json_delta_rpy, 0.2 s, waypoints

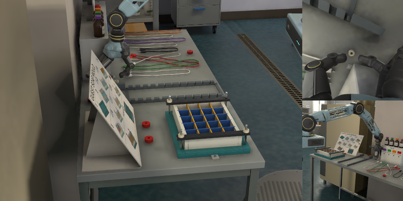R 917 -72 905, 8 4 -100, 86 49 9, 30, tips 0 -28 158, 30 125 157, 0 25 160, -30 122 159. Base. Camera 571 1829 1736, 9 -89 -44, -100 -9 -2

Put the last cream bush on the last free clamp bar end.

{"arm": {"position": {"x": -1.6, "y": 1.2, "z": -6.1}, "thumb": {"thumb_x": 0.0, "thumb_y": -0.2, "thumb_z": 0.0}, "index": {"index_x": 0.0, "index_y": -0.5, "index_z": 0.3}, "middle": {"middle_x": 0.0, "middle_y": 0.1, "middle_z": -0.1}, "ring": {"ring_x": 0.0, "ring_y": 3.0, "ring_z": -2.9}}, "base": {"forward": -0.1, "left": 0.0, "turn_left": 0.0}}
